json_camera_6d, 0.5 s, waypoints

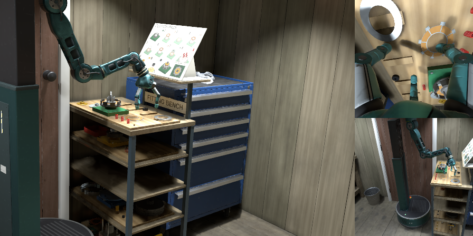R -170 -67 2249, -7 97 23, -100 -6 -5, 106, tips 0 -62 152, 53 31 153, -53 31 153. Base. Camera 1395, 6 -97 -24
{"arm": {"position": [-0.170, -0.067, 2.249], "rotation": [0.031, 0.236, -0.971, -0.997, -0.060, -0.046], "gripper": 0.106, "thumb": [0.000, -0.062, 0.152], "index": [0.053, 0.031, 0.153], "middle": [-0.053, 0.031, 0.153]}, "base": [0.000, 0.000, 0.000]}

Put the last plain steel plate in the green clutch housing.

{"arm": {"position": [-0.070, -0.028, 2.231], "rotation": [0.091, 0.242, -0.966, -0.994, -0.036, -0.102], "gripper": 0.107, "thumb": [0.000, -0.062, 0.152], "index": [0.053, 0.031, 0.152], "middle": [-0.054, 0.031, 0.153]}, "base": [0.000, 0.000, 0.000]}
